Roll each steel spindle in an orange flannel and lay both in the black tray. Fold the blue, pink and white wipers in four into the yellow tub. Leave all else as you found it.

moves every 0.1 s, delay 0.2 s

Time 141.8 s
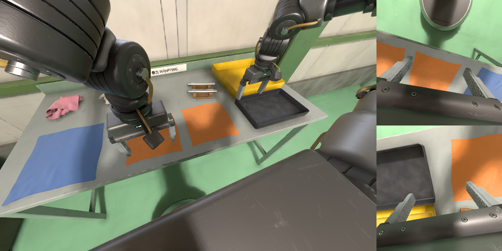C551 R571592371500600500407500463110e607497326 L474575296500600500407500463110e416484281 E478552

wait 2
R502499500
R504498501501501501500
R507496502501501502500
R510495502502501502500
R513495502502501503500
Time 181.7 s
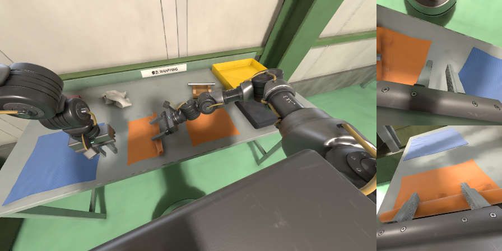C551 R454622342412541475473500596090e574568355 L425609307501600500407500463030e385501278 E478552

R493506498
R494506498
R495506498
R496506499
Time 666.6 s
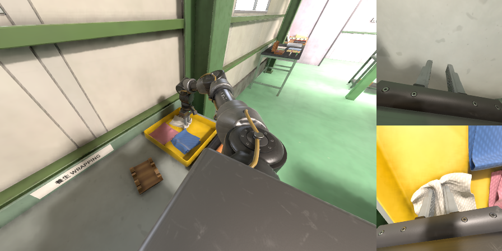C542 R498651430500600500439500421020e531557385 L375611196499600500413500450031e380527138 E442542

hold
R501502500500500500495
hold
hold
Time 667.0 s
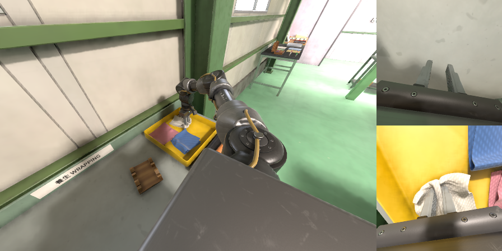C542 R497651430500600500439500421012e530557385 L375611196499600500413500450031e379527138 E442542

hold
R500503500499500500494
R500503500499500500494
hold
R500503500
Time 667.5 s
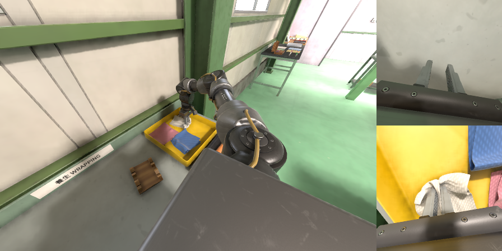C541 R498651430500600500439499421009e531557385 L375611196499600500413500450031e379527138 E442542

R500503500500500500495
hold
R501502500
hold
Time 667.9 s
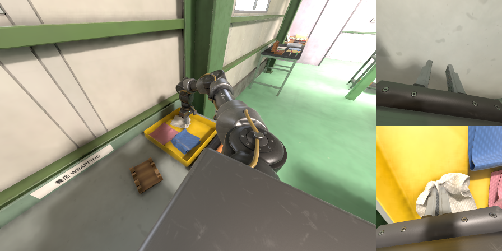C542 R497651430500600500439499421003e530557385 L375611196499600500413500450031e379527138 E442542

hold
R500498500500500500490
R500493500
R500486501
R500481501
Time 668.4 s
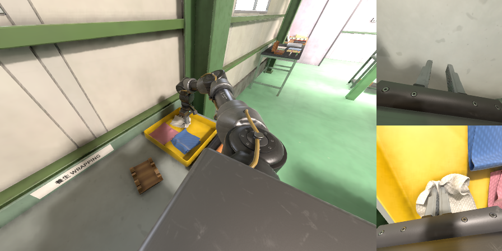C542 R498650430500600500439499421003e531556385 L375611196499600500413500450031e380527138 E442542

R499479500
R499479500500500499500
R499479500
R499480501
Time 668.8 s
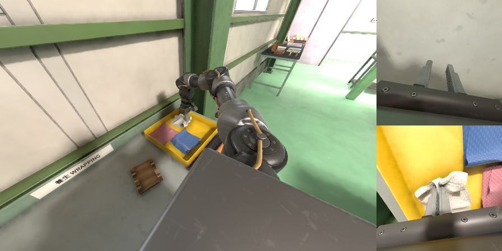C542 R497643430499600500439499421003e532553385 L375611196499600500413500450031e379527138 E442542

R499480501
R499480501
R499480501e498485499
R498479501e498482499
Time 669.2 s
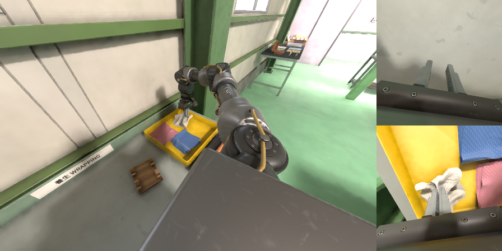C542 R497634430500600500439500420003e533549384 L375611196499600500413500450031e379527138 E442542

R497479501
R497480501
R497481501
R497480501
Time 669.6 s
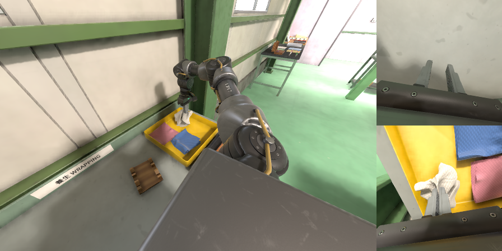C542 R496626431500600500439500421003e532543384 L375611196499600500413500450031e379527138 E442542

R497480501e495485498
R497479502
R497481502
R498484501
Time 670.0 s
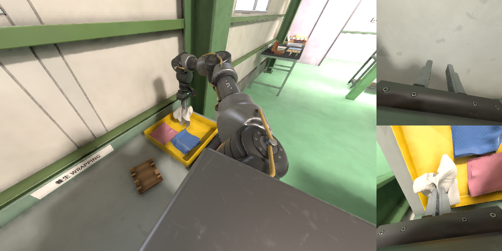C542 R495618431500600500439500420003e530539383 L375611196499600500413500450031e379527138 E442542

R499488501
R499490501
hold
hold
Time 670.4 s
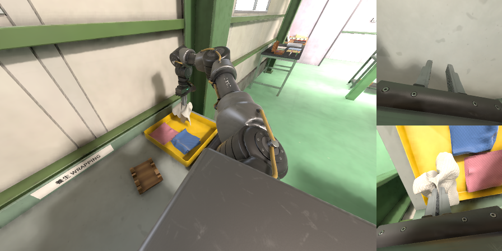C542 R494611432500600500439500421003e528535383 L375611196499600500413500450031e379527138 E442542

R500500500
hold
hold
hold
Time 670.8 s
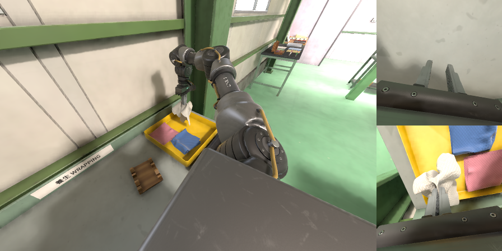C542 R494610432500600500439500420003e527534383 L375611196499600500413500450031e379527138 E442542

hold
hold
hold
hold
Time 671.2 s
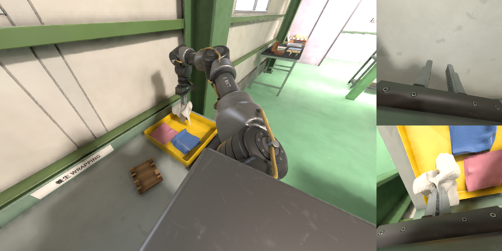C542 R494610432500600500439500420003e527534383 L375611196499600500413500450031e379527138 E442542

hold
hold
hold
hold
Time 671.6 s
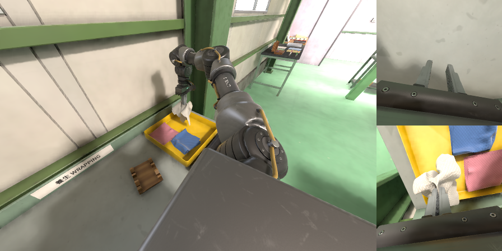C542 R494611432500600500439500420003e527534383 L375611196499600500413500450031e379527138 E442542

hold
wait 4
R495492498502498502500
R490483496504494504500
R484474493506490506500e520482496
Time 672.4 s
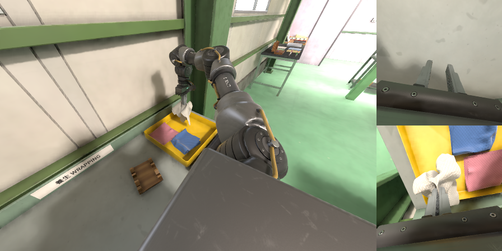C542 R494610432500600500439500421003e527534383 L375611196499600500413500450031e379527138 E442542

R481471489506487507500e520481495
R478473485505485506500e516485495
R477479483504484505500
R478487481503483502500
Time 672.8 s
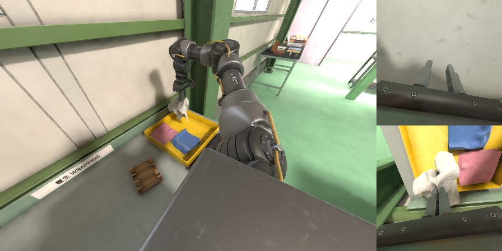C542 R488601429492599506450502413003e535529381 L375611196499600500413500450031e379527138 E442542

R479494478502482500500
R479497476502482499500
R479499476502482499500
R480500476501482498500
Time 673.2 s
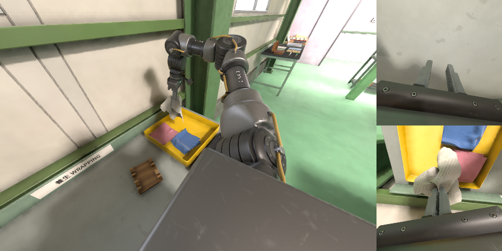C542 R478595421487599509472505404003e537525380 L375611196499600500413500450031e379527138 E442542

R480500476501482498500
R479500476501482498500e488492498
R480500476501482498500e486491497
R480499476501482498500
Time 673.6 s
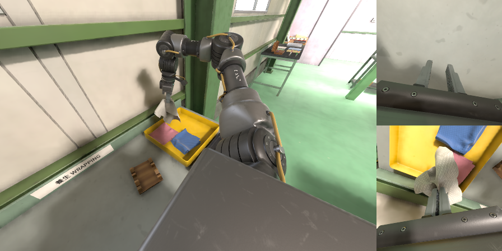C542 R470595411487599508498508400003e533524380 L375611196499600500413500450031e379527138 E442542

R480499475501482498500
R480500475501482498500
R480500476501483498500
R480500476501483498500
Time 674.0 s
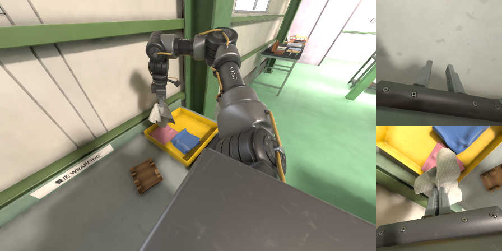C542 R461594401488599506524509403003e527521379 L375611196499600500413500450031e379527138 E442542

R480500476501482498500
R480500476502482499500
R480500476502482499500e480491494
R480500476501482498500
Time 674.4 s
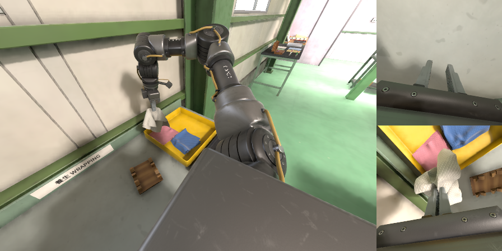C542 R453595391490599505548510413003e519518378 L375611196499600500413500450031e379527138 E442542

R481499478501483498500
R488500486500489499500
hold
R501500500
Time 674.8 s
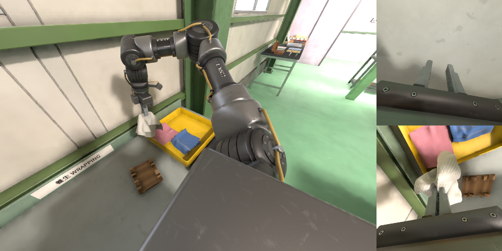C542 R444595381491599505569510428003e511516375 L375611196499600500413500450031e379527138 E442542

hold
hold
hold
hold
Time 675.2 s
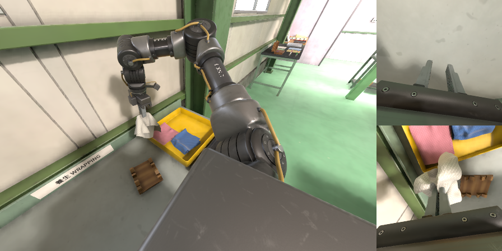C542 R443595380491599504571510431003e509516375 L375611196499600500413499450031e379527138 E442542

hold
hold
hold
R491500490501493499500
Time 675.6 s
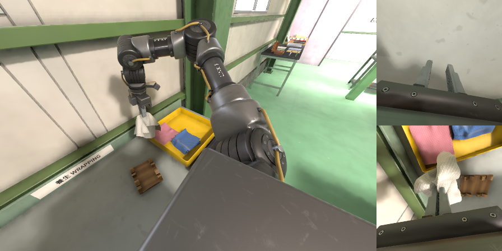C542 R443595380491600505571510431003e510516375 L375611196500600500413500450031e380527138 E442542

R483500480502485498500
R478500474502482498500
R478501474501482498500
R478503474500482498500
